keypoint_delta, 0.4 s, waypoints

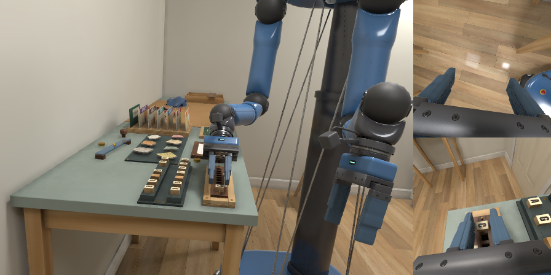R 52 290 717, -3 58 -81, -100 0 3, 30. L 266 263 473, -23 95 -23, -5 23 97, 94. Base. Camera 348, 2 25 97, 100 -7 0

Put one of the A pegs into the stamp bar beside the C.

R425491480506499499494499499 L500500500 B500500500
